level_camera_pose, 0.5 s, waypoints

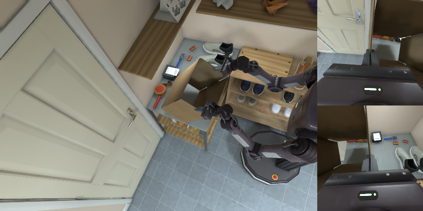R 129 1164 802, -71 60 36, 45 0 89, 3. L -19 1164 508, -74 56 37, 45 0 89, 3. Base. Camera 2394, -21 88 43, 97 23 0
R532791450429560536545500589003 L495791377426556537545500589003 B500500500

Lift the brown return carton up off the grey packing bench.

R521788462450583525545500589000 L484788389447581527545499589000
